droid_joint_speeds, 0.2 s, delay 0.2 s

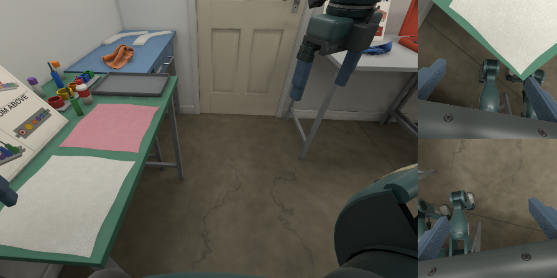R joints 157 75 -131 112 113 -109 33, 340 -384 249, -1 -2 -100, 2 -100 2, 110. L joints 108 57 -92 118 -75 97 -119, 387 229 164, 0 0 -100, 0 -100 0, 110. Torso joints 300. Base. Head -25 42. Camera 106 -36 435, 67 -31 -67, -42 -91 0

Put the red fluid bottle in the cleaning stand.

[-0.01, 0.00, 0.00, -0.01, 0.00, 0.00, -0.01, 0.00, 0.00, -0.01, 0.00, -0.01, 0.00, 0.00, 0.00, 0.00, 0.000, 0.020, -0.012, 0.01, 0.00, 0.00]
